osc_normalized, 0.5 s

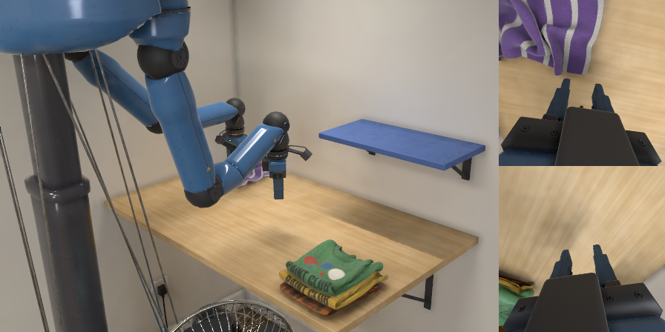R 499 -142 143, 11 9 -99, 70 70 14, 37. L 647 238 93, 3 8 -100, 0 -100 -8, 39. Base. Camera -617 -1297 815, 62 71 -34, 75 -67 -4

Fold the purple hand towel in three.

[0.000, -0.002, -0.223, 0.000, 0.000, 0.000, 0.20, 0.002, 0.004, -0.223, 0.000, 0.000, 0.000, 0.18, 0.000, 0.000, 0.000]
